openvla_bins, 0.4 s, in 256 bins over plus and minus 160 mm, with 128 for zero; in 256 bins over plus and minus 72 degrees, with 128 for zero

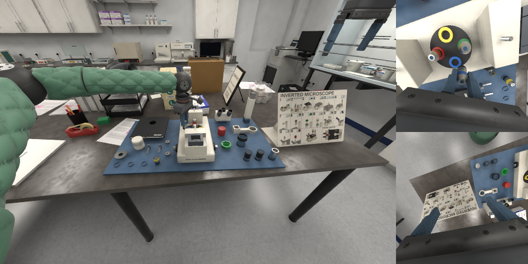R 509 -295 456, 0 80 60, -100 2 -2, 110. L -71 -50 705, 0 80 60, -45 53 -72, 23. Base. Head -1 36. Camera 1416, 0 -80 -60

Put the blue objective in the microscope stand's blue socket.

127 128 127 128 128 128 255 139 121 135 128 114 117 2 128 128 128 128 128
